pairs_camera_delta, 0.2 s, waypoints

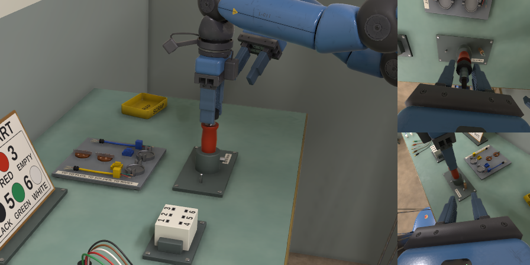R 98 -128 1376, -48 82 -32, -81 -28 52, 36. L 25 -40 1244, -5 92 40, 31 -36 88, 42. Base. Camera 593, 5 -92 -40

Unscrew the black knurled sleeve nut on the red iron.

L: position x=+0 y=-1 z=+0 rotation rx=+0.1 ry=-1.6 rz=-0.7 grip=-40 | base forward=+0 left=+0 turn_left=+0.0
